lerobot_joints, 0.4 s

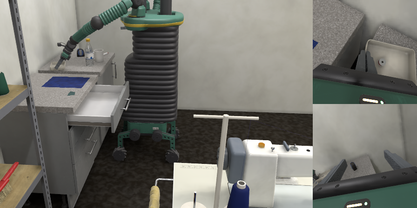R joints 112 82 0 130 78 78 -24, 256 -389 1040, 99 -9 -7, -10 -99 -13, 110. L joints 27 115 70 59 34 -48 83, 700 187 827, 58 17 -80, 28 -96 0, 2. Torso joints 835. Base. Camera -241 2462 1557, 6 -91 -41, -100 -7 1
{"right_j1.pos": 111.8, "right_j2.pos": 82.4, "right_j3.pos": 0.3, "right_j4.pos": 129.8, "right_j5.pos": 78.4, "right_j6.pos": 77.7, "right_j7.pos": -24.2, "right_grip.pos": 100, "left_j1.pos": 26.7, "left_j2.pos": 114.7, "left_j3.pos": 69.9, "left_j4.pos": 59.5, "left_j5.pos": 33.9, "left_j6.pos": -47.6, "left_j7.pos": 82.7, "left_grip.pos": 2, "t1.pos": 834.5, "forward.pos": 0.0, "left.pos": 0.0, "turn_left.pos": 0.0}

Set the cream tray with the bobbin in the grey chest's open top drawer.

{"right_j1.pos": 111.8, "right_j2.pos": 82.4, "right_j3.pos": 0.3, "right_j4.pos": 129.8, "right_j5.pos": 78.3, "right_j6.pos": 77.8, "right_j7.pos": -24.2, "right_grip.pos": 100, "left_j1.pos": 30.0, "left_j2.pos": 111.4, "left_j3.pos": 70.0, "left_j4.pos": 66.0, "left_j5.pos": 35.4, "left_j6.pos": -51.0, "left_j7.pos": 82.2, "left_grip.pos": 0, "t1.pos": 834.6, "forward.pos": -0.2, "left.pos": 0.1, "turn_left.pos": 0.0}
